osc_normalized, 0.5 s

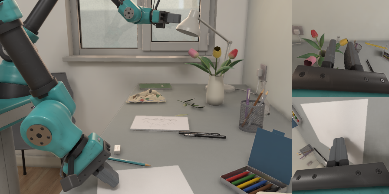R 675 -334 24, 64 27 -72, -66 -28 -70, 0. L 712 400 396, 99 -13 -10, -13 -99 2, 22. Camera 887 -844 353, -24 94 -25, 97 25 -1

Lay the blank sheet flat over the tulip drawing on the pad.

[0.000, 0.001, 0.000, 0.000, 0.000, 0.000, 1.00, -0.042, 0.062, 0.057, -0.003, 0.009, 0.022, 0.54]
